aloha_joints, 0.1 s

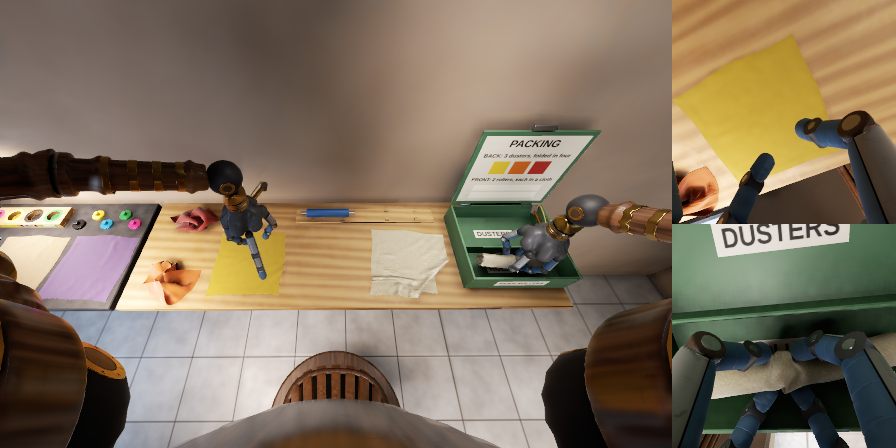R joints 83 93 -129 100 -90 50 -25, 493 -612 72, 1 5 -100, -77 -64 -4, 40, tips 0 -32 177, 30 -6 177, -5 28 176, -32 8 177. L joints 57 90 -118 121 -105 67 -3, 541 263 138, 0 0 -100, 34 -94 0, 40, tips 0 30 179, 146 0 157, 0 -29 179, -146 0 157. Torso joints 458. Base. Head 0 56. Camera 107 -2 871, 56 0 -83, 0 -100 0
[0.993, 1.567, -2.051, 2.112, -1.840, 1.161, -0.048, 0.20, 0.000, 0.030, 0.179, 0.146, 0.000, 0.157, 0.000, -0.029, 0.179, -0.146, 0.000, 0.157, 1.445, 1.631, -2.246, 1.744, -1.571, 0.873, -0.432, 0.21, 0.000, -0.032, 0.177, 0.030, -0.006, 0.177, -0.005, 0.028, 0.176, -0.032, 0.008, 0.177, 0.458, 0.000, 0.000, 0.000, -0.001, 0.978]

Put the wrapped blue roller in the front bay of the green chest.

[0.993, 1.567, -2.051, 2.113, -1.841, 1.161, -0.047, 0.21, 0.000, 0.030, 0.179, 0.145, 0.000, 0.158, 0.000, -0.029, 0.179, -0.146, 0.000, 0.158, 1.454, 1.632, -2.252, 1.762, -1.612, 0.843, -0.416, 0.13, 0.000, -0.018, 0.170, 0.008, 0.000, 0.166, 0.000, 0.010, 0.166, -0.008, 0.000, 0.166, 0.459, 0.000, 0.000, 0.000, -0.001, 0.978]
